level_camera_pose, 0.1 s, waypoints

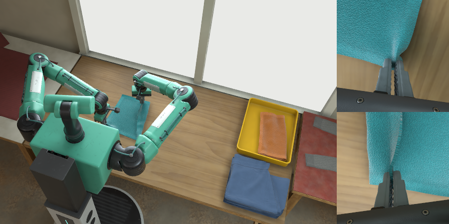R -104 1723 1336, -1 100 0, -100 -1 -5, 3. L -317 1747 1193, 0 100 0, -33 0 -94, 6. Base. Camera 1780, 3 81 59, 100 -3 0
R474931584499600500400499495003 L421937548500600500467500406006 B500500500

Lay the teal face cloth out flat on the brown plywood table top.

R480925585499600499400499509000 L421937548500600501467501406004 B500501500
